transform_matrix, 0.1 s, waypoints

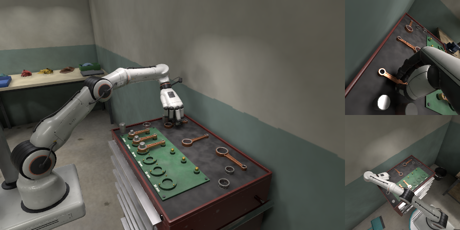R 738 141 21, 1 2 -100, -7 -100 -2, 11, tips 21 49 176, 35 80 178, 10 82 177, -14 58 85, -30 57 76. Base. Camera 197 -810 562, 44 80 -41, 87 -48 -1
matrix: 0.997 -0.070 0.014 0.738 -0.071 -0.997 0.022 0.141 0.013 -0.023 -1.000 0.021; gripper: 0.011; thumb: 0.021 0.049 0.176; index: 0.035 0.080 0.178; middle: 0.010 0.082 0.177; ring: -0.014 0.058 0.085; little: -0.030 0.057 0.076
base: 0.000 0.000 0.000

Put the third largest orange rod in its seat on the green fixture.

matrix: 0.998 -0.067 0.004 0.736 -0.067 -0.997 0.025 0.140 0.002 -0.025 -1.000 0.039; gripper: 0.000; thumb: 0.025 0.085 0.161; index: 0.030 0.061 0.170; middle: 0.008 0.064 0.169; ring: -0.015 0.059 0.081; little: -0.030 0.058 0.073
base: 0.000 0.000 -0.001
